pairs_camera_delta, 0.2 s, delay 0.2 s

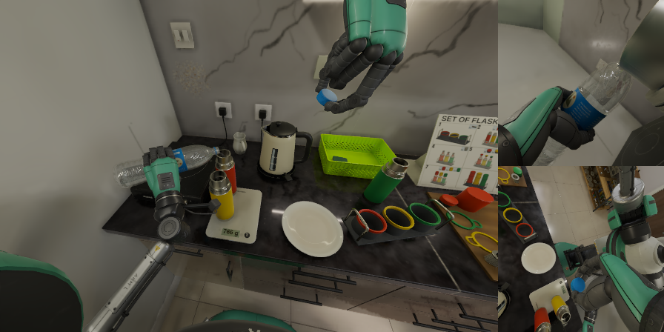R 128 -113 263, -27 46 84, 33 87 -37, 23, tips 15 27 124, 24 65 125, 7 65 125, -10 43 56, -22 42 51. L -247 -12 504, -47 -28 83, 3 94 33, 44, tips 21 -17 123, 19 -79 125, 3 -74 128, -12 -77 121, -28 -79 109. Base. Head 10 40. Camera 551, -1 -74 -67

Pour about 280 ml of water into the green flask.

R: position x=+0 y=+0 z=-1 grip=-15 thumb thumb_x=+1 thumb_y=+19 thumb_z=-6 index index_x=-2 index_y=-11 index_z=-3 middle middle_x=+0 middle_y=-8 middle_z=-3 ring ring_x=+0 ring_y=+0 ring_z=+0 little little_x=+0 little_y=+0 little_z=+0 | L: position x=+1 y=-1 z=-2 rotation rx=-0.1 ry=+0.0 rz=-0.1 grip=-15 thumb thumb_x=-2 thumb_y=-44 thumb_z=-16 index index_x=+1 index_y=+17 index_z=-2 middle middle_x=+1 middle_y=+23 middle_z=-8 ring ring_x=+0 ring_y=+5 ring_z=-1 little little_x=+0 little_y=+1 little_z=+0 | base forward=+0 left=+0 turn_left=+0.0
